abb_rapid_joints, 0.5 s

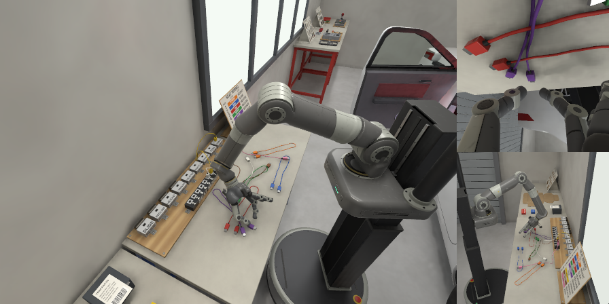R joints -4 61 -14 98 17 76 74, 460 50 57, -48 43 -77, -67 -74 0, 24, tips 0 -24 176, 30 125 157, 0 23 178, -30 125 157. Torso joints 892. Base. Camera 528 639 951, 4 -76 -65, -100 -4 -1
MoveAbsJ [-3.9,61.0,-14.1,98.5,17.2,75.7,73.5], vmax, fine, tool0;
g_MoveTo 23.6;
Set_thumb [0.0,-24.2,176.0];
Set_index [30.3,124.7,156.8];
Set_middle [0.0,22.7,178.0];
Set_ring [-30.3,124.9,156.9];
Set_torso [892.5];
Set_base [0.0,0.0,0.0];

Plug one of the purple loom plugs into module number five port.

MoveAbsJ [-8.2,65.3,-13.1,90.4,5.5,79.3,68.5], vmax, fine, tool0;
g_MoveTo 23.4;
Set_thumb [0.0,-24.3,176.0];
Set_index [30.3,124.8,156.7];
Set_middle [0.0,22.4,177.9];
Set_ring [-30.3,124.9,157.0];
